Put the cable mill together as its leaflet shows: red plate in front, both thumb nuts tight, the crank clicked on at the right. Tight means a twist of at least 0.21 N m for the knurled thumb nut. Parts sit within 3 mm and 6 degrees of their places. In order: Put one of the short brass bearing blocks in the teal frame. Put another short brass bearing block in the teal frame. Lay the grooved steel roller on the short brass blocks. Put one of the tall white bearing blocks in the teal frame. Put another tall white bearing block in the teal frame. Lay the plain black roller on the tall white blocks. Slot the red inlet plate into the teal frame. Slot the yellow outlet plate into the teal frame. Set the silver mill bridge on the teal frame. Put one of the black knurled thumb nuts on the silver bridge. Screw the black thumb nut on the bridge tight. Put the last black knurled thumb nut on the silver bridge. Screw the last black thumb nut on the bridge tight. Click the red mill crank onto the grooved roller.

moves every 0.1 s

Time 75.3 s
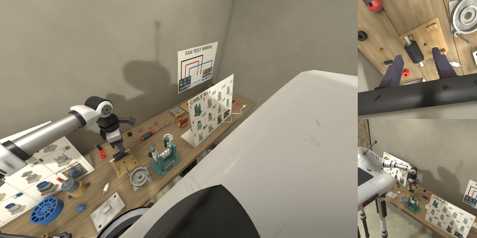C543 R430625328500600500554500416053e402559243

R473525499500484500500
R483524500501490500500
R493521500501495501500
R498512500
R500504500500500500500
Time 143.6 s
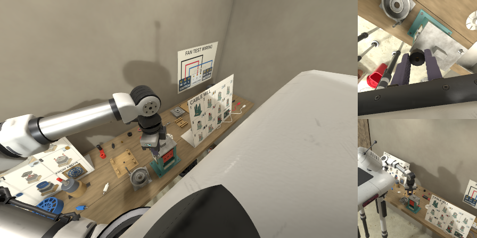C543 R479607311500600499502501600026e407548257

hold
hold
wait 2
R501501500499500501500
R501502500
R500503500
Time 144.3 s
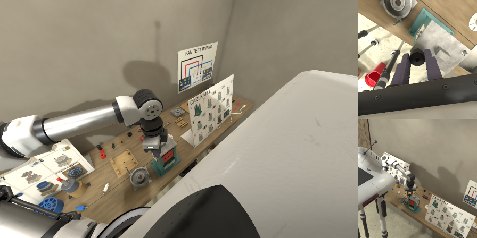C543 R479608310499600498500502600026e407548258

R500504500
R500505500
R500505500
R500505500
R500504500
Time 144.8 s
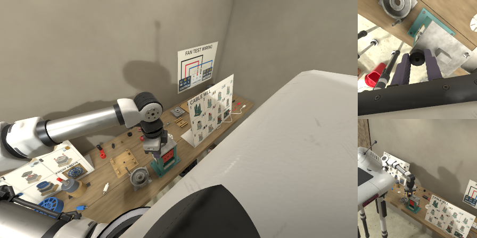C543 R479611310499600498500502600026e407549259

hold
hold
R500500501
hold
R500500501500512500504
R500500501500532500500
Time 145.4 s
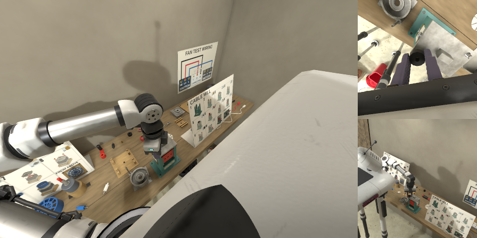C543 R479611310499600498507502600026e407550259

R500500501500547500500e494526510
R500500501500552500500
R500500501500553500500
R500500501500553500500
R501500500500553500500e497527510
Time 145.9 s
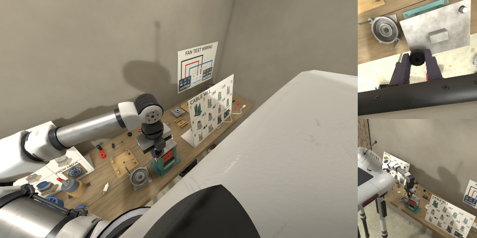C543 R479611310499600499583502556026e404562263

R501500500500553500500e499513505
R501500500500553500500e499505501
R500501500500553500500e500497497
R500501500500553500500e499502498
R500501500500553500500e499504499
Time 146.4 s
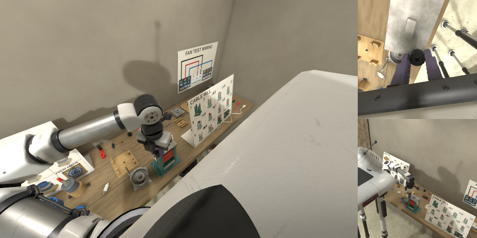C543 R479611310499600500593501463026e404566264

R501501500500553500500e500501500
R501501500500552500500
R500501500500552500500e501501500
R500501500500553500500e501501500
R500501500500553500500e500496497
